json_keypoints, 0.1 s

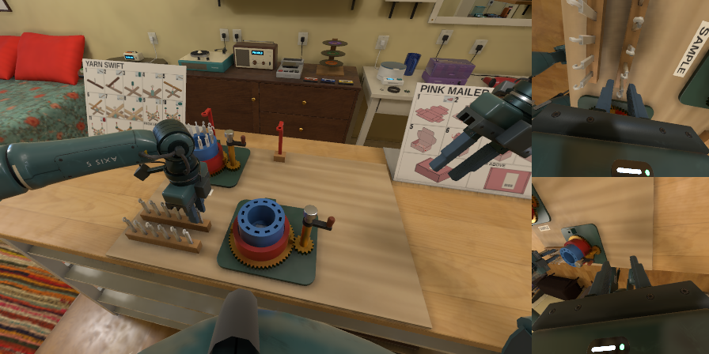R 385 -367 245, 5 38 -92, -24 -89 -38, 34. L 465 124 75, -1 0 -100, 95 -32 -1, 24. Base. Head -6 43. Camera 112 -8 509, 73 -7 -68, -10 -100 0
{"right": {"points": [378.5, -413.3, 355.4, 391.4, -343.2, 255.2, 378.5, -391.4, 234.4]}, "left": {"points": [465.8, 124.0, 195.0, 485.8, 117.1, 74.8, 443.8, 131.3, 75.2]}, "base": [0.0, 0.0, 0.000], "head": [-0.099, 0.749]}

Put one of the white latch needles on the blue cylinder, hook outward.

{"right": {"points": [378.7, -413.3, 355.4, 391.5, -343.3, 255.1, 378.7, -391.5, 234.4]}, "left": {"points": [465.8, 124.0, 195.2, 474.5, 121.0, 75.1, 455.2, 127.5, 75.3]}, "base": [-0.1, 0.0, 0.000], "head": [-0.097, 0.750]}
